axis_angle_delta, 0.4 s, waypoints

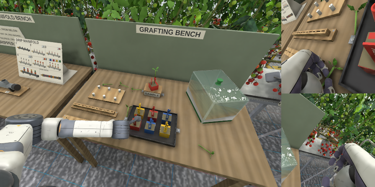R 549 -376 344, 35 -19 -92, 81 -43 40, 16, tips 17 25 107, 17 69 108, 6 43 74, -10 40 66, -22 39 60. L 434 248 -4, -6 5 -100, -62 -79 0, 0, tips 17 -36 106, 19 -54 107, 6 -44 72, -10 -40 64, -21 -39 57. Base. Head 15 45. Camera 129 21 664, 68 18 -71, 26 -97 0

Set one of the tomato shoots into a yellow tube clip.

right position: 0.0 0.0 0.0; gripper: 1.6; thumb: 0.0 0.0 0.0; index: 0.0 0.0 0.0; middle: 0.0 0.0 0.0; ring: 0.0 0.0 0.0; little: 0.0 0.0 0.0
left position: 0.0 0.0 1.0; thumb: 0.0 -0.2 -0.1; index: 0.0 0.2 -0.1; middle: 0.0 0.0 -0.3; ring: 0.0 -0.1 -0.3; little: 0.0 -0.1 -0.2
base: 0.0 0.0 0.0
